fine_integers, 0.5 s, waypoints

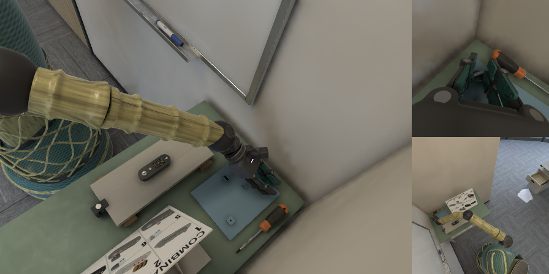R 1067 100 822, 82 2 -57, 2 -100 -1, 24. Base. Camera 971 -269 1595, -17 46 -87, 87 49 10
106696,10039,82222,-27679,-270,-14475,2386,0,0,0

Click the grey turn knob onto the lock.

104956,9054,85722,-27680,-281,-14487,30,0,2,2
